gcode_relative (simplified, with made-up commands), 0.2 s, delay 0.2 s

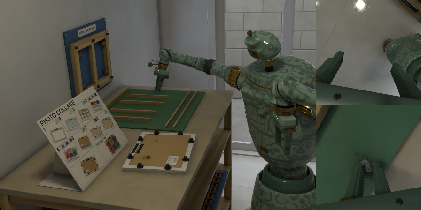R 322 -783 27, 33 0 -94, 1 -100 0, 16. L 401 363 131, 1 0 -100, -42 -91 0, 86. Base. Camera 1357 1347 791, -41 -84 -35, -89 45 -6

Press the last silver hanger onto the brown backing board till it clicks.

T1 G91 G1 X0.0 Y0.0 Z0.0 A0.0 B0.0 C0.0 S0.4
